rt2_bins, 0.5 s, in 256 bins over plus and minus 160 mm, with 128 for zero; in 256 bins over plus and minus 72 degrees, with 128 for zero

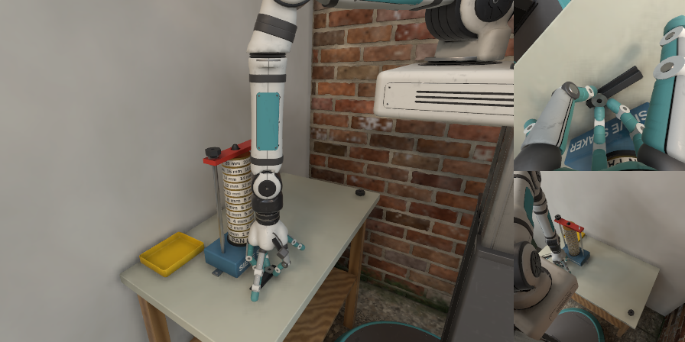R 375 261 20, 0 0 -100, 100 -1 0, 24, tips 0 -19 147, 112 -36 130, 12 17 146, -12 16 147, -111 -36 131. Base. Camera 20 763 543, 56 -74 -37, -81 -59 -4

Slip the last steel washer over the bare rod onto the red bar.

0 128 128 147 128 128 128 241 128 130 127 120 130 135 127 125 128 129 126 128 133 129 133 128 128 128
